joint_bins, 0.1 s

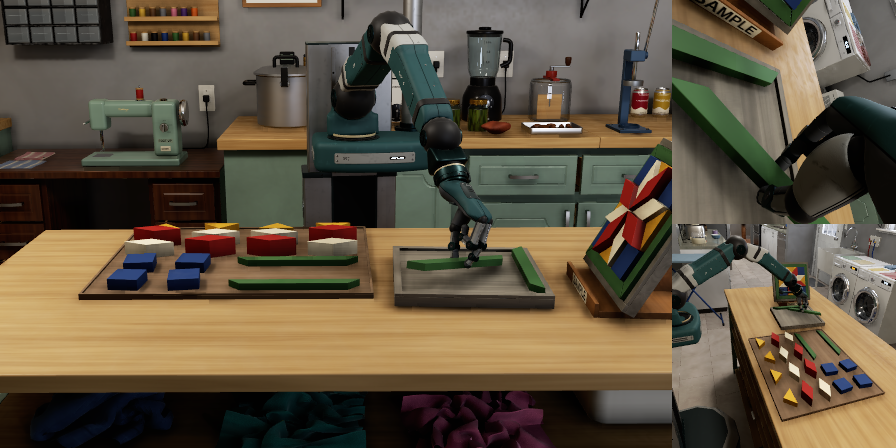R joints -11 54 73 13 -28, 773 133 63, 16 -26 -95, 84 54 0, 9, tips 16 30 124, 15 64 126, 7 45 65. Torso joints 653. Base. Camera 2085 -188 506, -96 7 -27, 7 100 -1

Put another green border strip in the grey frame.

128 128 128 128 128 0 128 128 128 128 128 128 128 128 128 128 128 128 128
